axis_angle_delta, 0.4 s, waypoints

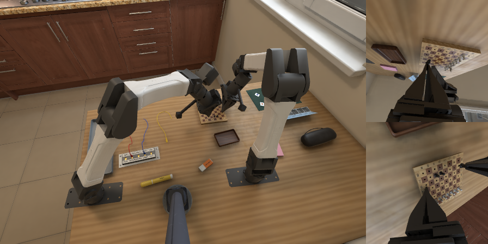R 373 -263 22, -3 43 -90, -1 90 43, 0. L 338 -175 55, 3 -59 -80, 100 2 1, 4. Camera -89 -8 634, 56 -7 -82, -12 -99 0

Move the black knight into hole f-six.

right position: 0.0 0.0 0.0; rotation: -0.67 0.38 -0.64 0.1
left position: -0.2 0.2 0.0; gripper: 0.0
